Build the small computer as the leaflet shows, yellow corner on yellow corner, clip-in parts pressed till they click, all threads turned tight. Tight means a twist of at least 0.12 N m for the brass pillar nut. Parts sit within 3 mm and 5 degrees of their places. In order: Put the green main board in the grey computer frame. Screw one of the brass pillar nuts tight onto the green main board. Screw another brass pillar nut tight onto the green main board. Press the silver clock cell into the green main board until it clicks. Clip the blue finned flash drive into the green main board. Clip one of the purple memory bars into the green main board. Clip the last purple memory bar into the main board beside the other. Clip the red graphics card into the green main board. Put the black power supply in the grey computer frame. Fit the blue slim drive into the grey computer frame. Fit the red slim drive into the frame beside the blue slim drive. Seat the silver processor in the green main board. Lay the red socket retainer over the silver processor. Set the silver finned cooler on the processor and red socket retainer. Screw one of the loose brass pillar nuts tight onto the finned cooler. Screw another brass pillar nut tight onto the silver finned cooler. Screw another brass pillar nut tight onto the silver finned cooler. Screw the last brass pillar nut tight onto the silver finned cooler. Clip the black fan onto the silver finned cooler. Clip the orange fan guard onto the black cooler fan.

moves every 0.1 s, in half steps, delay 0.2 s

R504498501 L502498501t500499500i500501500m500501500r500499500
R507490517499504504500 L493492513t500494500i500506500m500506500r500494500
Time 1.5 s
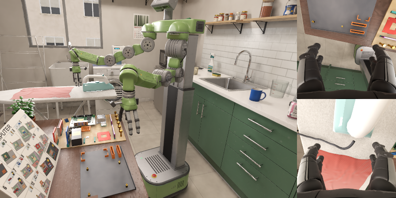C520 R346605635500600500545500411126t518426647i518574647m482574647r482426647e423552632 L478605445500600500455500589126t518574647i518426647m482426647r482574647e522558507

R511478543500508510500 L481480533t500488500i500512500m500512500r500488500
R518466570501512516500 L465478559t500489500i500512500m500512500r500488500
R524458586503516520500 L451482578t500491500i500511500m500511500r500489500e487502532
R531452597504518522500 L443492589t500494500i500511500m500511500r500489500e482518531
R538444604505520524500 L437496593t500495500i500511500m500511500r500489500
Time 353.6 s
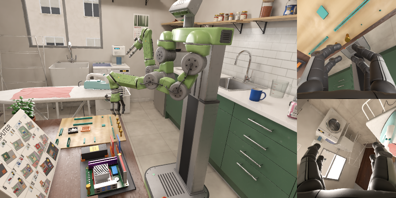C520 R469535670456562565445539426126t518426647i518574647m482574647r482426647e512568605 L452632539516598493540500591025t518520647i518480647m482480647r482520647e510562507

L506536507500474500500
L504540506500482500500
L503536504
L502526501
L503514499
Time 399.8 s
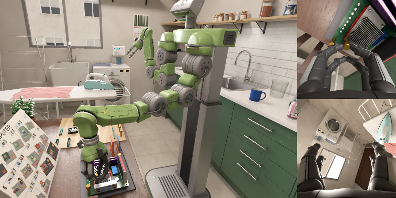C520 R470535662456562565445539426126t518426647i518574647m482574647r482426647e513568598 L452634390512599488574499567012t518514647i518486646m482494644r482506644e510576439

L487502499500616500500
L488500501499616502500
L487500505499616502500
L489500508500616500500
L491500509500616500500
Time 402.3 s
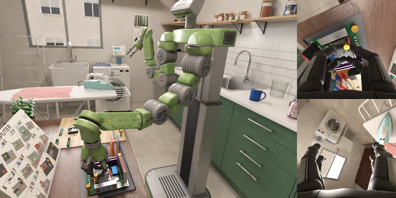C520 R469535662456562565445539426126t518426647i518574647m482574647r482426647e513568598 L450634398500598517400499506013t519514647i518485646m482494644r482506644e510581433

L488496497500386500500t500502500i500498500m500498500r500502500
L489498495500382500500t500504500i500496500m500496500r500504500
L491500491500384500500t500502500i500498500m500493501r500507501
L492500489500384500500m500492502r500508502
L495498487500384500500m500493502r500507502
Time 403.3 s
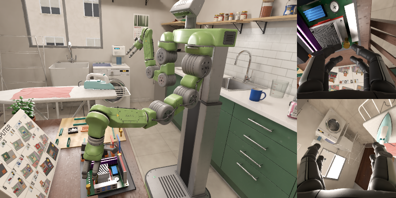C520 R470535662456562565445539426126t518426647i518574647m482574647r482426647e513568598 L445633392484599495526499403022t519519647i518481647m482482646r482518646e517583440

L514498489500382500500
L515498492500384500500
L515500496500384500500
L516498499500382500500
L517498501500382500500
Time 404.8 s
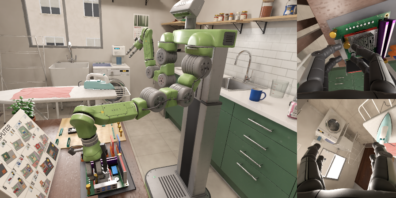C520 R469535662456562565445539426126t518426647i518574647m482574647r482426647e513568598 L453633394516599506474499597022t519519647i518481647m482481646r482519646e507563434

L491498509500390500500
L495504506500430500500
L499508502
L502506501
L502502501500500500500
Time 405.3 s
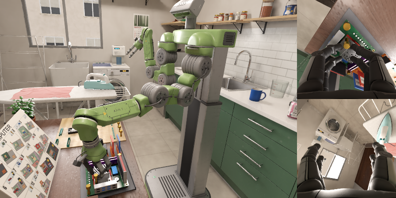C520 R470535662456562565445539426126t518426647i518574647m482574647r482426647e513568598 L451633397507598516411499545022t519519647i518481647m482481646r482519646e508560433

hold
hold
Lt500497500i500503500m500502500r500498500e502508501
L504498500500502500500t500494500i500505500m500504500r500496500
L504500500500504500500m500504500
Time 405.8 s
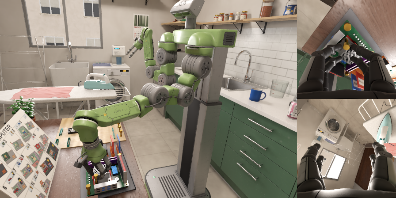C520 R470535662456562565445539426126t518426647i518574647m482574647r482426647e513568598 L451634397507598516411499545021t519518647i518481647m482481646r482519646e508561433

Lt500494500i500505500m500504500r500496500
L503498499500504500500t500500499i500501500m500504500r500496500
L503498499500510500500m500504500r500496500
L508500497500548500500t500495498i500505498m500502499r500498499
L511500492501590503500t500490497i500510496m500506497r500494497
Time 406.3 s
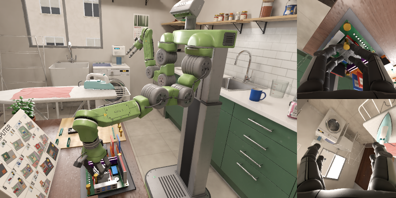C520 R469535662456562565445539426126t518426647i518574647m482574647r482426647e513568598 L451634397508598516412499548015t519515647i518484647m482486646r482513646e508562433

L510498489501612503500t500487496i500514494m500510495r500490495
L508498488500616500500i500515494
L507498486498616499500
L503498484500616500500
L501498485500618500500
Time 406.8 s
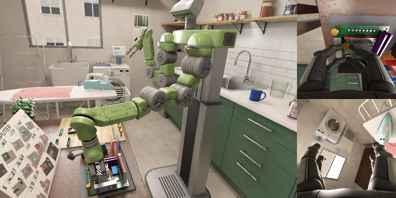C520 R469535662456562565445539426126t518426647i518574647m482574647r482426647e513568598 L453634394517599504487499599012t519514647i518485647m482493643r482506643e507567435

L498498486499618502500
L495498487499616502500
L492498489500616500500
L489498490500616500500
L487498494500616500500
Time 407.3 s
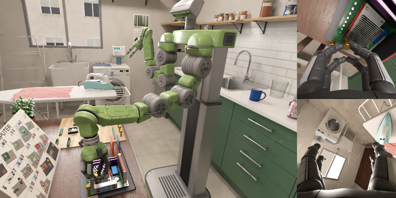C520 R470535662456562565445539426126t518426647i518574647m482574647r482426647e513568598 L452634390511599488579499561012t519514647i518485647m482493643r482506643e510576439

L487498499499616502500
L487498500499618502500
L488498503500618500500
L488498506500618500500
L489498508502616501500
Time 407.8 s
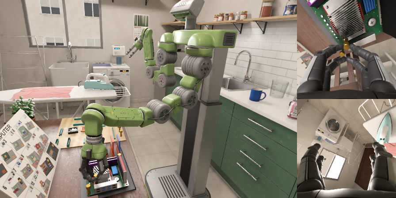C520 R470535662456562565445539426126t518426647i518574647m482574647r482426647e513568598 L448634389495599484593499462012t519514647i518485647m482493643r482506643e515584442

L492498512502616501500
L494498513500616500500
L498498514499618502500
L501498516500618500500
L504498515500618500500
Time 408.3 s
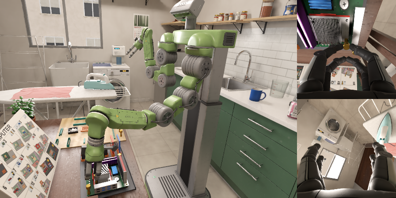C520 R470535662456562565445539426126t518426647i518574647m482574647r482426647e513568598 L445634393483599497514499401012t519514647i518485647m482493643r482506643e517587440

L507498514502616501500
L509498513502616501500
L512498512500616500500
L514498509500616500500
L516498508500618500500
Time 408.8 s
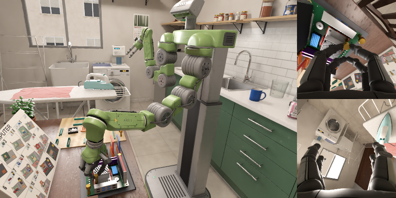C520 R470535662456562565445539426126t518426647i518574647m482574647r482426647e513568598 L447634396489598513421499438012t519514647i518485647m482493643r482506643e514584435

L516498503500610500500
L511498501500570500500
L506498501500528500500
hold
hold
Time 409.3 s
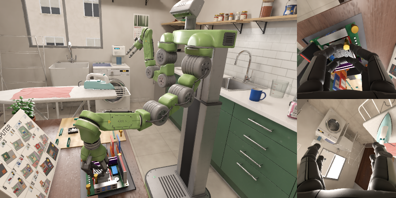C520 R469535662456562565445539426126t518426647i518574647m482574647r482426647e513568598 L450634397500598518400499507012t519514647i518485647m482493643r482506643e510582433

L502492501500496500500t500492497i500511496m500503499r500497499
L502488501500488500500t500497499i500504499m500501500r500499500
L496488500500452500500t500501500i500499500m500499500r500501500
L492490498499410502500i500499500m500499500r500501500
L490496498500388500500t500502500i500498500m500498500r500502500
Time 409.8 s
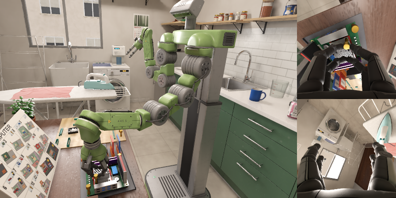C520 R469535661456562565445539426126t518426647i518574647m482574647r482426647e513568598 L449633397499598518400499501014t519514648i518485647m482493644r482507644e510581433

L489500495500384500500t500503500i500498500m500497500r500503500
L489500490500382500500t500505500i500496500m500495501r500505501
L493500488500382500500i500498500m500493502r500507502
L495500487500384500500t500502499m500493502r500508502
L500500487500384500500t500500499m500494502r500506502
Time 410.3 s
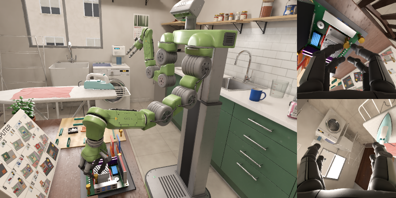C520 R469535662456562565445539426126t518426647i518574647m482574647r482426647e513568598 L446633395484598507455499411023t519520647i518481647m482488644r482512644e516584437

L501498487500382500500m500496501r500504501
L504498486500382500500m500497501r500503501
L506498487500384500500e495496511
L510500489500384500500e490496506
L514500489500382500500
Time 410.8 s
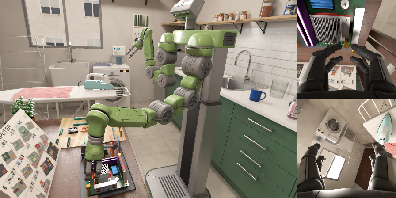C520 R470535662456562565445539426126t518426647i518574647m482574647r482426647e513568598 L446632391485599492546499411023t519520647i518481647m482482646r482518646e517584440

L515500492500382500500
L515498496500384500500
L516498499500384500500
L517498501500382500500
L518498504501382498500
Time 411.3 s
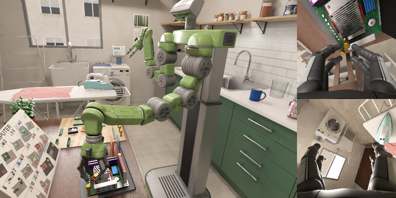C520 R470535662456562565445539426126t518426647i518574647m482574647r482426647e513568598 L449633389501599483600499505023t519520647i518481647m482481646r482519646e513579441

L514496507500382500500
L513498510500382500500e479462483
L512498512500382500500e482474483
L507498512500384500500e484482482
L505500513500384500500e489488481
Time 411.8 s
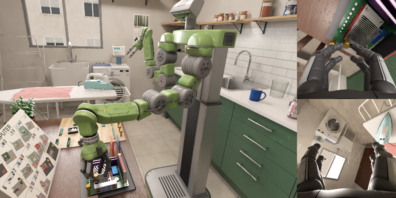C520 R469535662456562565445539426126t518426647i518574647m482574647r482426647e513568598 L453633391516599493545499589023t519520647i518481647m482481646r482519646e508569438

L502498514500382500500e493488481
L499498515500382500500e499492484
L496498514500382500500e503498488
L494498513500382500500e509500491
L493498510500390500500e511496494
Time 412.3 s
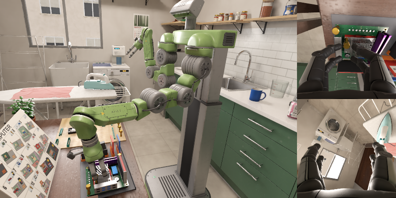C520 R469535662456562565445539426126t518426647i518574647m482574647r482426647e513568598 L453633395515599509455499589023t519520647i518481647m482481646r482519646e507567434

L495504506500430500500e508498497
L499510502e504502497
L502508501502496501500e501504498
L502502501
L502500501500500500500
